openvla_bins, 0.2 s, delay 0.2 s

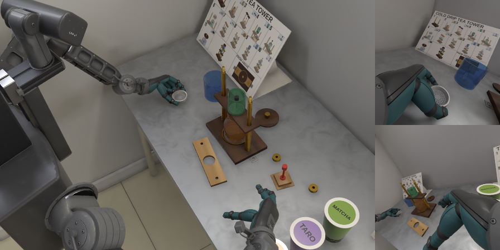R 149 203 1113, -45 -12 88, 78 -53 33, 96, tips 15 -12 123, 21 106 124, 4 106 125, -13 107 122. L -32 -113 1623, 77 58 26, -38 74 -56, 37, tips 15 -10 125, 15 -80 125, 6 -44 74, -10 -40 66. Base. Camera 2010, -8 -62 -78

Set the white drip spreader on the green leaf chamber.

128 128 128 128 128 128 255 128 128 128 128 128 128 128 128 128 128 128 128 128 128 128 128 128 128 53 129 126 128 128 130 128 128 128 126 128 128 126 128 128 128
